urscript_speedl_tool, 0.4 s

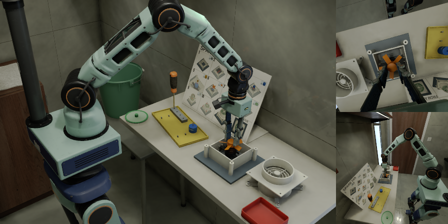R 240 845 1148, 0 100 0, -63 0 78, 31. Base. Camera 955, 0 54 84, 100 0 0

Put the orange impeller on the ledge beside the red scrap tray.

speedl(in_tool([0.000, 0.000, -0.015, 0.00, 0.00, 0.00]), a=5)
rq_move(255)
set_base([0.000, 0.000, 0.000])
